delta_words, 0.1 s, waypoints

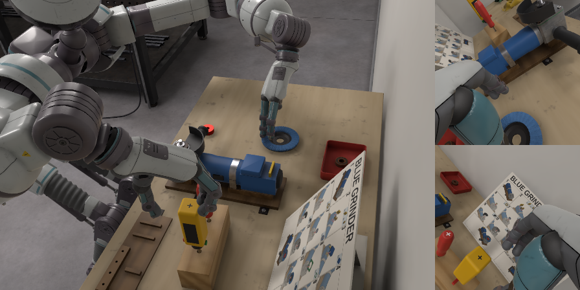R -119 539 473, 0 100 0, 100 0 10, 63, tips 21 16 153, 34 99 155, 10 100 155. L 97 733 959, -2 100 -1, 33 2 94, 119, tips 21 14 152, 34 -128 154, 9 -130 154. Base. Camera 817, -6 65 76, 100 9 0

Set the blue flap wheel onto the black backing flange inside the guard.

R right 0 tipaway 0t500499500i500500500m500500500 L left 2 down 6 tipaway 0t500500500i500498500m500499500 B500500500
